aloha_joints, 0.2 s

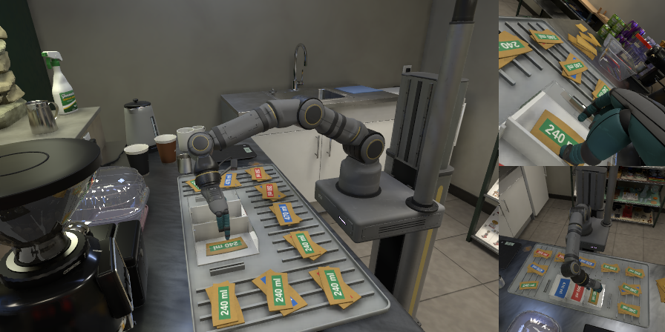R joints -8 52 3 54 36 76 -88, 554 195 57, -10 0 -99, -1 100 0, 26, tips 13 13 105, 13 65 105, 5 37 62. Torso joints 497. Base. Camera 632 835 509, -20 -89 -40, -97 24 -3
[-0.140, 0.903, 0.054, 0.939, 0.630, 1.333, -1.534, 0.32, 0.013, 0.013, 0.105, 0.013, 0.065, 0.105, 0.005, 0.037, 0.062, 0.497, 0.000, 0.000, 0.000]

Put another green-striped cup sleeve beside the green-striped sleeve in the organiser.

[-0.037, 0.807, 0.035, 1.023, 0.684, 1.334, -1.450, 0.32, 0.013, 0.013, 0.104, 0.013, 0.066, 0.105, 0.005, 0.037, 0.062, 0.497, 0.000, 0.000, 0.000]
